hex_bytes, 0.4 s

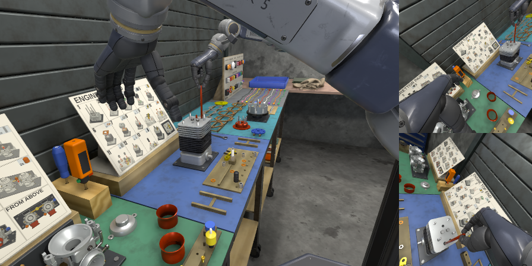R 1 156 888, -4 100 -1, -96 -4 -28, 0, tips 15 39 124, 16 56 125, 7 45 62, -10 42 56, -22 42 51. L -88 101 365, 12 98 13, 72 0 -69, 96, tips 15 23 117, 21 -117 118, 4 -117 119, -13 -117 115, -28 -115 94. Base. Camera 457, -1 37 93, 100 4 0

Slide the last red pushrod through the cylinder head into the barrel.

7FB7F386E800800800FFF8008008008008008008008008008008008008008008007FB7FF802800800800000800800800800800800800800800800800800800800800800800800
